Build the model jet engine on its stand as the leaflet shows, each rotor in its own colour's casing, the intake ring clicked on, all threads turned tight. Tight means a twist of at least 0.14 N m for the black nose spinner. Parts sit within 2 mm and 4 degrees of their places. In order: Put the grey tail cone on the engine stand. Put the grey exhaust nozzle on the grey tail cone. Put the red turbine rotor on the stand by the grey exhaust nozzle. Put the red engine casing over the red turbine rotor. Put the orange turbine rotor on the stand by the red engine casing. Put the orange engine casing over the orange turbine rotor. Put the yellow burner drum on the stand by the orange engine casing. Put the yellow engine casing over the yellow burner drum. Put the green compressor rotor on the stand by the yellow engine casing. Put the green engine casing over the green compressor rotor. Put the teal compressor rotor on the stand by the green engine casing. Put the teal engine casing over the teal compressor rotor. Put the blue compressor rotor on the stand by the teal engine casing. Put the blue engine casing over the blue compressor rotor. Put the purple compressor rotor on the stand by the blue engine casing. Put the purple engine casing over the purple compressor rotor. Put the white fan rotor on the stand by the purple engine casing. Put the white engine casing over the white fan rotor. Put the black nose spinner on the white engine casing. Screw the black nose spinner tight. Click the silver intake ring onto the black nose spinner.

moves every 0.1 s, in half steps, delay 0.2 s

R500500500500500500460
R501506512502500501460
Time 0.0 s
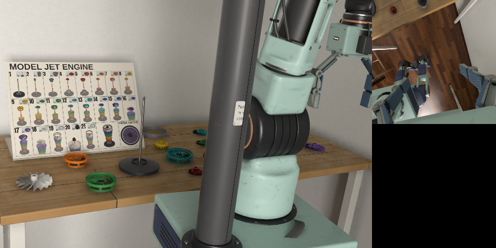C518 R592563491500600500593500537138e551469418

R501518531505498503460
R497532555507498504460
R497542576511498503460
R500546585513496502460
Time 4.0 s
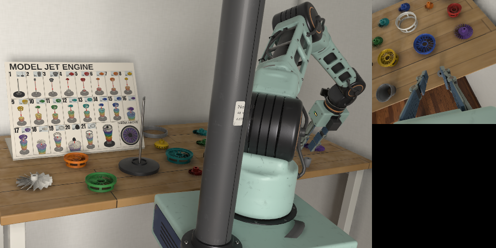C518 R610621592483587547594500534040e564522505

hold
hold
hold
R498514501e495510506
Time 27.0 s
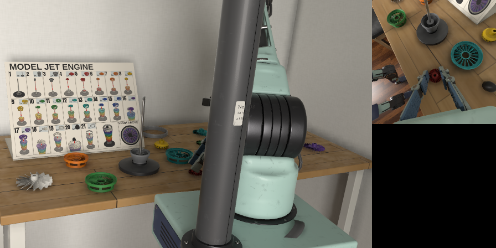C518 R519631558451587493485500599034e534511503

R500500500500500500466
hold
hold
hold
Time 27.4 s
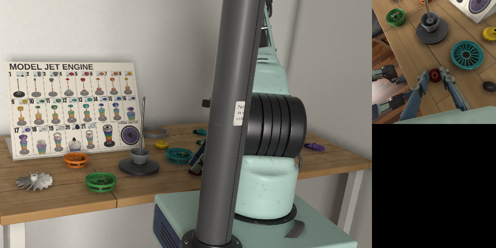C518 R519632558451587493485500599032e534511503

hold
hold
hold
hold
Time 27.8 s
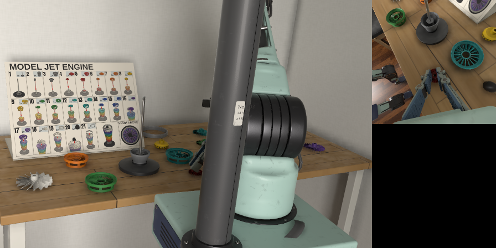C518 R519632558451587493485500599017e534511503

R498478501
R496452499
R489430499500498500500e484464473
R482420501
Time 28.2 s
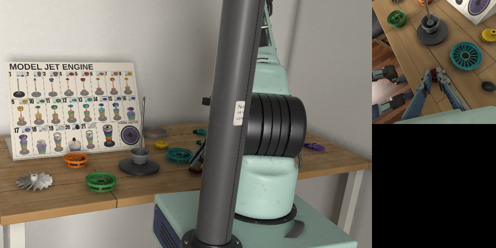C518 R519629558451587493485500599016e534510502

R471414502498496501500
R463412500500494500500
R454414501500494500500
R450410500498494501500
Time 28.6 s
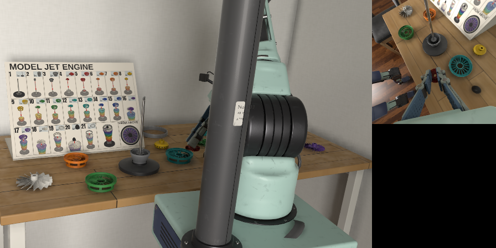C518 R514611558451587492483500599016e531501495

R448410500498492501500
R446410501501492502500e480478475
R446414501501494502500
R444416502498494501500
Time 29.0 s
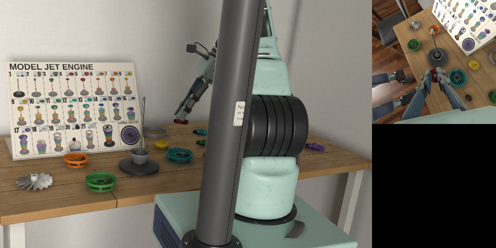C518 R503591559452587489478500598016e527494488

R440418501498492501500
R434426501501490502500
R427448500501490502500
R428474502500492500500
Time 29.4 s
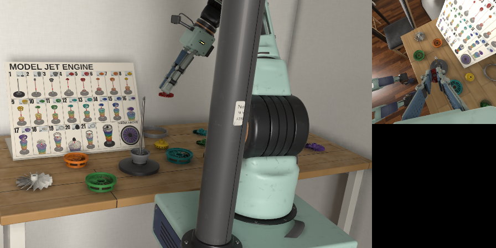C518 R492574559452587487474500596016e523490483

R444504502498494501500
R473520501
R490520501
R498510499501500502500
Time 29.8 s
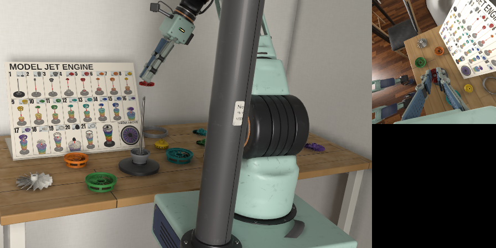C518 R477569559454587483467501594016e518492484

R500504500
R500502500
R500502500
hold
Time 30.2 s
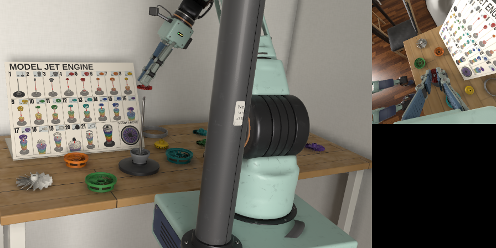C518 R476571559453587483467500595016e518493485

hold
R502514499
R501526498
R500524500e492504500
R500516500
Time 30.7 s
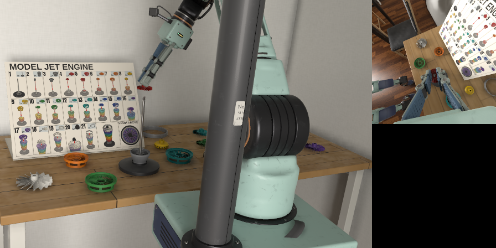C518 R476572559453587483467500594016e518493485

R500512500
R500510500
R500506500
hold
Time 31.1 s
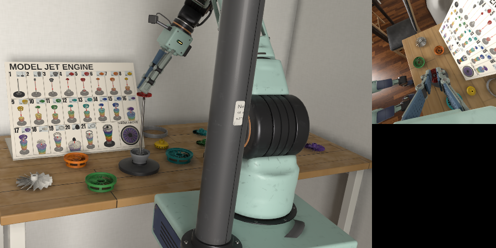C518 R476576559453587483467500594016e517494486

hold
R500524500
R500552500
R501574502
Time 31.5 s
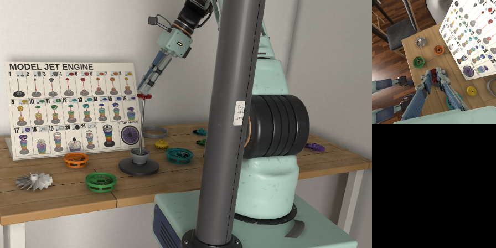C518 R476577559453587483467500594016e517494486

R500586500
R500590500
R500590500502500499500e488530522
R500588500e486534525
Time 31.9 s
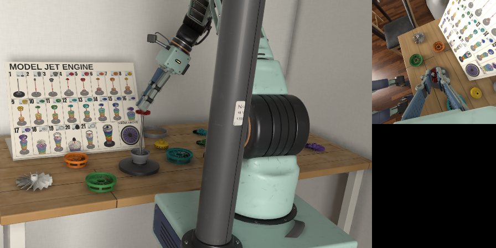C518 R476592559453586483467501594016e516498490

R500586500
R500572500
R500554500
R500534500
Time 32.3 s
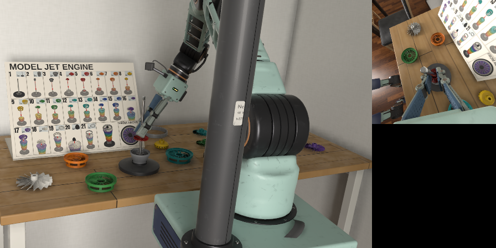C518 R476611559453586483467500594016e514506495

R502520499
hold
R500504500500500500517
hold
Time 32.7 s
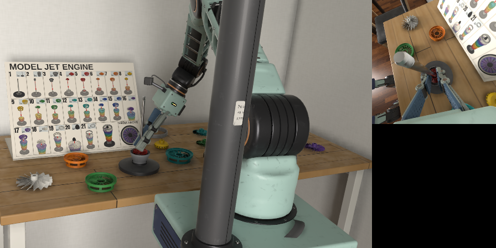C518 R476620559453587484467500594016e514509498

hold
R500500500
hold
hold
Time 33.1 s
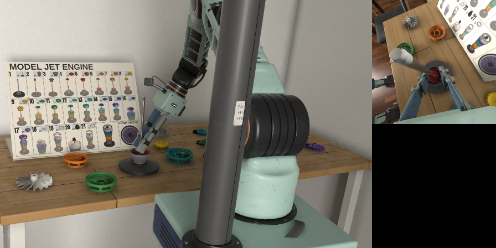C518 R476620559452586484467500594033e514510498

R507486504
R516472506
R523460508
R523458508500500500540
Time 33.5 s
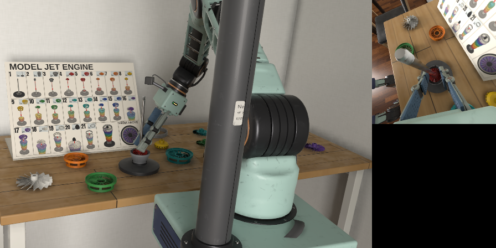C518 R477618559453587484467500594034e514509498

R519466507500500500540
R511476503500500500540
R505488503500500500536
hold
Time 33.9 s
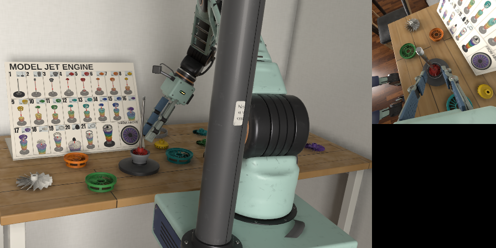C518 R482610561453587484467500594052e517506496

hold
hold
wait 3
B502497500
B504494501
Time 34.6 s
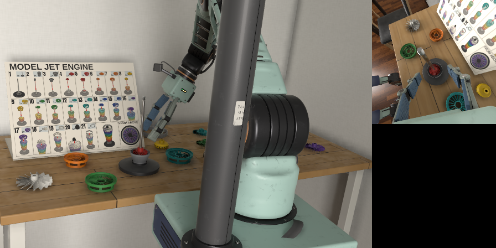C518 R482610561453587484467500594082e518505496

B506491502
B507488502
B509485502
B511482502
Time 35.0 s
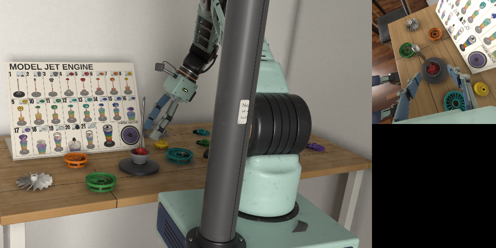C518 R483610563453587484467500594082e519505498

B513479503
B514476503
B516474504
B517472504
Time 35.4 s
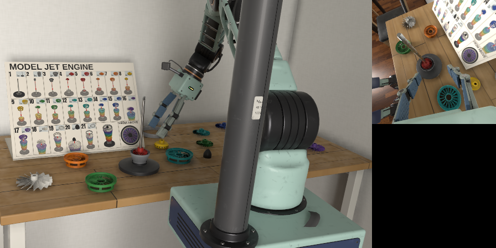C518 R487609570453587484466499594082e524505505

R500500500 B519470504
B520468504
B520467505
B521465506
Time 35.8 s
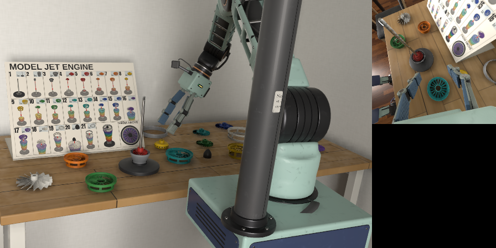C518 R496609582453587483465499594082e532505516

B522464505
B523463505
B524462505
B524462506
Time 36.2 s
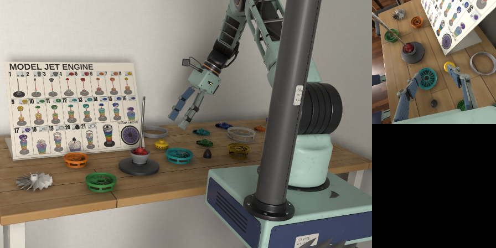C518 R504609596453587482464500593082e541505531

B524462506
B523462506
B524461505
B523462505
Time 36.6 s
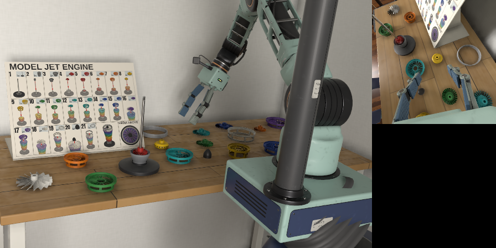C518 R512609611454587481462500592082e551505547

B524462505
B523463505
B522465505
B520466505
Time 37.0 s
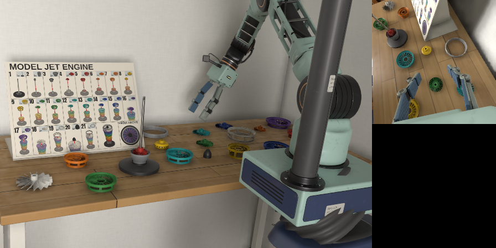C518 R521609627454587481460500592082e560505563

B519468505
B519469505
B518472504
B516474504
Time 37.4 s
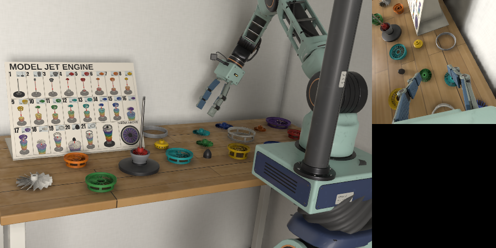C518 R529609640454587480459500591082e569505577

B514476503
B513479503
B512482503
B510484502
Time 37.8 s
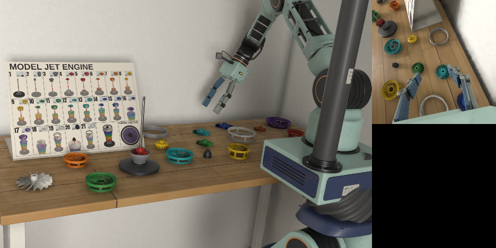C518 R534609651454587479458500591082e575505589

B508487502
B506490501
B504493501
hold
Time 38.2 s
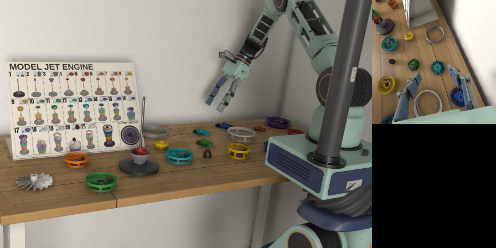C518 R537609656455587479457500590082e579505596

hold
hold
R518500503500508500500
R539502505500516500500
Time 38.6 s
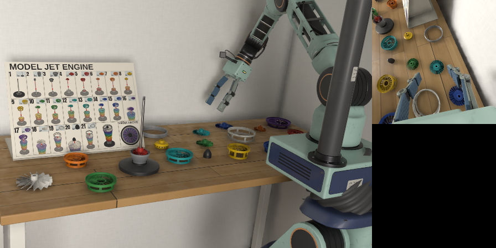C518 R537609658455587479457500590082e580505597

R558502506500524500500
R571504507500530500500
R580506510500534500500
R582506510500536500500
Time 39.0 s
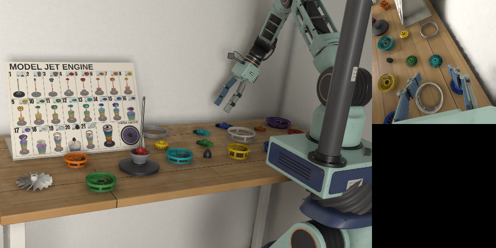C518 R547610659452587486470500595082e583502596

R582506510500536500500e526480490
R582506510500534500500
R579508508499534498500
R579506508499534498500
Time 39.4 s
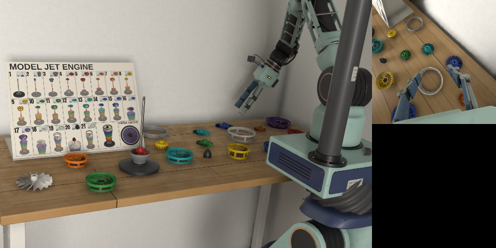C518 R565611661449586499497499600082e591497594

R582506510500534500500
R580506510500534500500
R579506508500536500500
R579506508499536498500e518496497
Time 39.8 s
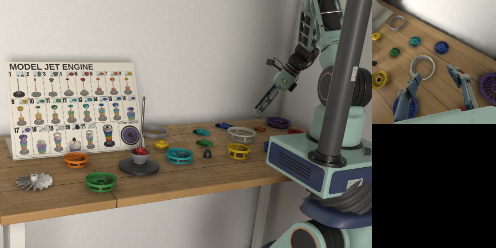C518 R582613663451586512523500597082e597494592

R582506510499534498500e516498499
R580506510500534500500e521498500
R582506510500534500500e523500500
R579508508500534500500e521502502
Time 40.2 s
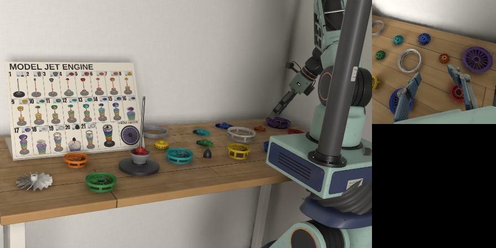C518 R600614665456587524548500588082e602492592

R575514507500532500500
R566520506499528498500
R543528504499518498500
R521530502500510500500
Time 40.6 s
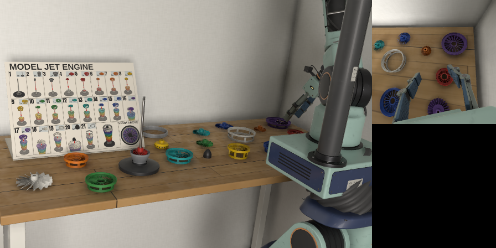C518 R617617667463586534569500573082e608493592

R507518502
hold
hold
hold
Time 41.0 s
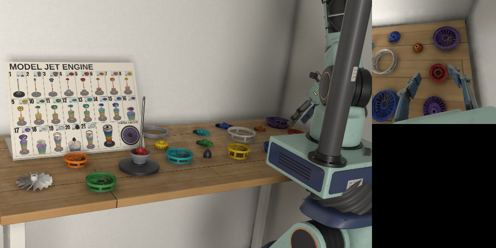C518 R622621667465586536573501568082e610495595

R502516508
R504530515
R504536513
R500534508
R499530504
